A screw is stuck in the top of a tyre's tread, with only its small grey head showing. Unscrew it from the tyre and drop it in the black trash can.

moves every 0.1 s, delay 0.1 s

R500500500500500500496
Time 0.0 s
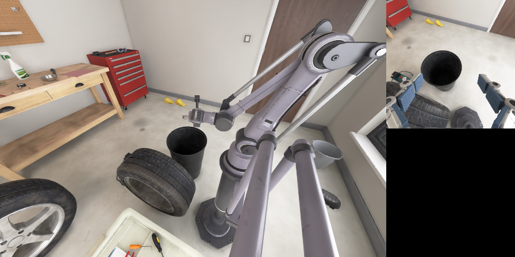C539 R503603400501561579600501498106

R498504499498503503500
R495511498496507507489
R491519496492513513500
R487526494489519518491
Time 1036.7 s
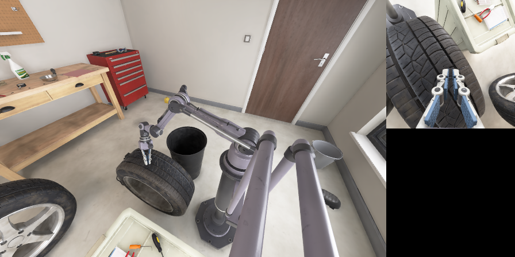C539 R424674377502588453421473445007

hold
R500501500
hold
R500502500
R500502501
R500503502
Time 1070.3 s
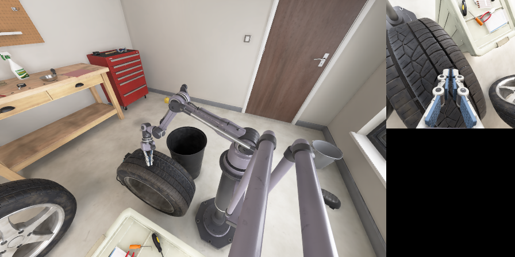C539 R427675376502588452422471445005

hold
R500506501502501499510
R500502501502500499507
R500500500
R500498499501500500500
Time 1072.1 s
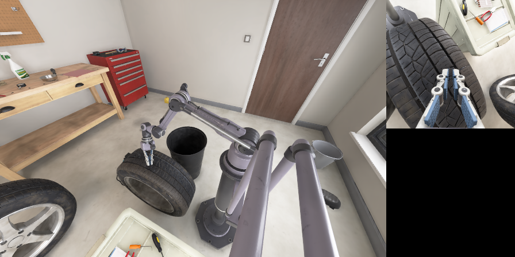C539 R428674376502588453421473445008

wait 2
R500501500
hold
R500502500
R500502501
R500503501
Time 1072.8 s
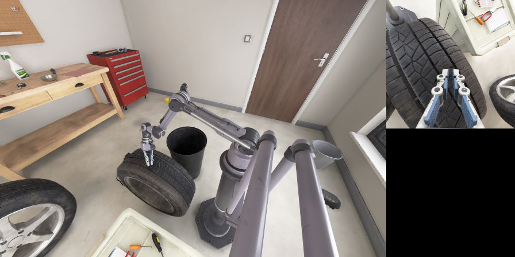C539 R428675375502588453422472445008

R500504502
R500505502
hold
hold
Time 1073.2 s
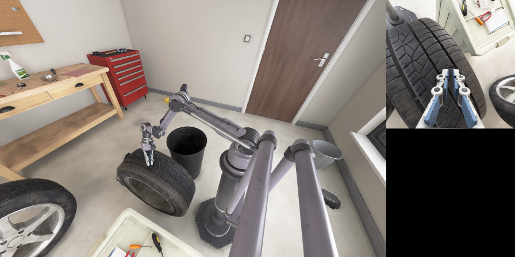C539 R427675376502588452422472444009

R500501501
R500498500
R499497501
hold
R500500500
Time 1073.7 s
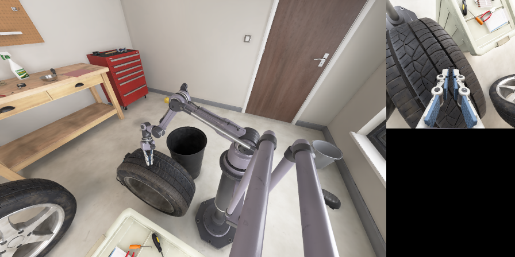C539 R427674376502588453422472445008

R501501498
hold
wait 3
R500501500
hold
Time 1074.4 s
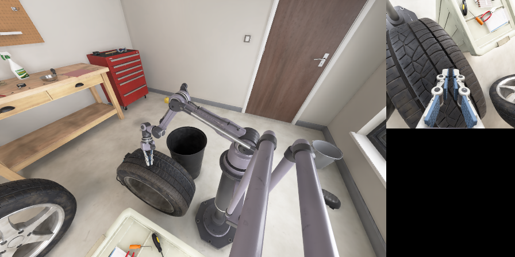C539 R428674375502588453421473445008

R500502500
R500502501
R500503501
R500504502
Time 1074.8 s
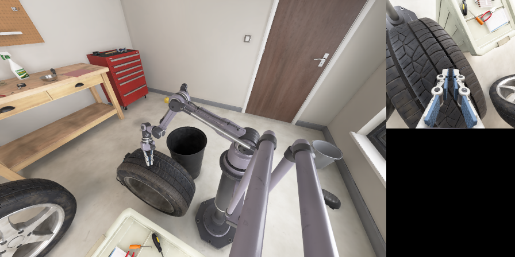C539 R427675376502588453422472445008

R500505502
hold
hold
R500501501
R500498501
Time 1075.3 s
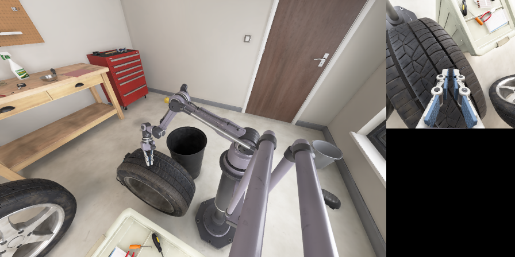C539 R427675376502588452422472444009

R499497501
R498498501
R500500500
R501501498
